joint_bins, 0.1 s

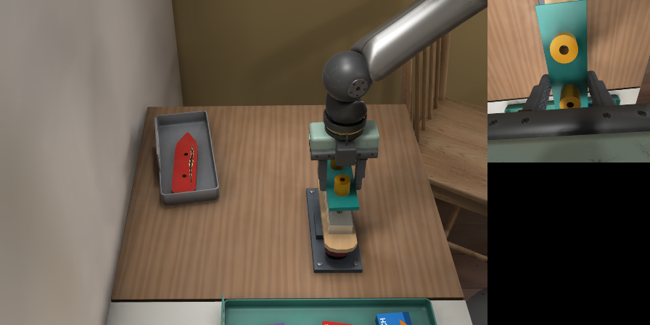R joints 14 36 30 89 -16 62 -71, 590 68 156, -4 4 -100, -100 0 4, 51. Torso joints 466. Base. Camera 743 828 929, 2 -72 -69, -100 -1 -2

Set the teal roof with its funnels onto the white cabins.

128 129 128 128 128 127 128 95 128 128 128 128
